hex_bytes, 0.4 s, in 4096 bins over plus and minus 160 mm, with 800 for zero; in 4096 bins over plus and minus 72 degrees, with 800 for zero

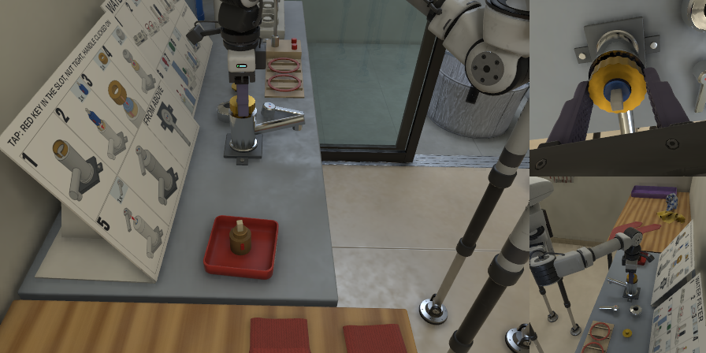R -40 462 755, 1 100 0, -5 0 100, 50. Camera 575, 1 66 75, 100 -1 0

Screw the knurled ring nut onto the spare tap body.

7FF8008037F8801D32A8E
